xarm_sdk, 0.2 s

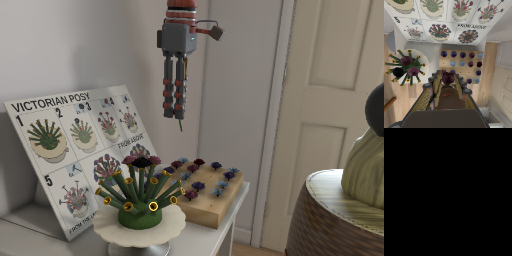R 484 -36 262, 0 -10 -99, -14 -98 10, 35. Base. Camera 368 641 390, 11 -96 -25, -99 -14 7
arm.set_servo_cartesian([484.0, -35.6, 262.0, 174.1, -0.7, -8.2])
arm.set_gripper_position(223)
base.move(0.0, 0.0, 0.0)

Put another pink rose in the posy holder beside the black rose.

arm.set_servo_cartesian([509.2, 8.4, 271.3, 175.6, 2.9, 0.4])
arm.set_gripper_position(193)
base.move(0.1, 0.3, 0.0)
